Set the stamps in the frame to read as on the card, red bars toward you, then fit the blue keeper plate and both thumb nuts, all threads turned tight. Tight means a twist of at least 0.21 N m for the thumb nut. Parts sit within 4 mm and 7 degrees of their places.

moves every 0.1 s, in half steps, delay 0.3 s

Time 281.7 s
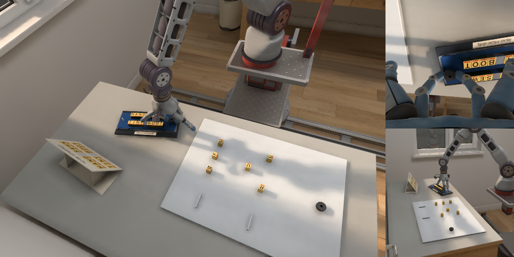C554 R464676383500600500407500536126t518400630i518603628m482518649r482481649e511542423

R495502519500622500500
R499502518500622500500
R503500518500618502500
R506500515502602502500
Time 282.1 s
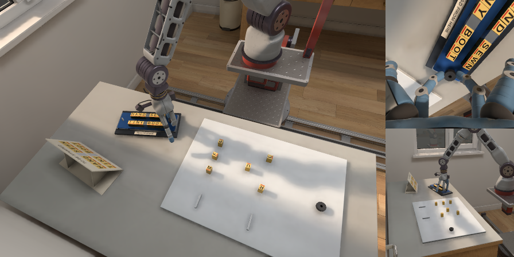C554 R462676387500600500479500598126t518400630i518603628m482519649r482482649e510542425

R506502511502578500500
R503502506500544500500
R502500502500516500500
hold
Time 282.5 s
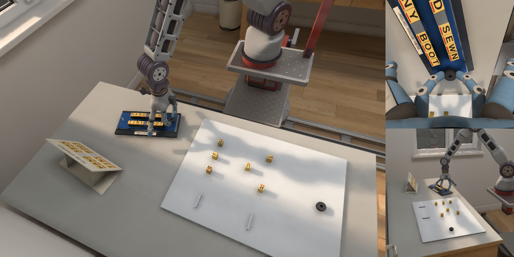C554 R462676390499600500548500588126t518400630i518603628m482519649r482482649e510541426

hold
Rm500505500r500496500
Rm500508500r500493500
Rm500510500r500490500
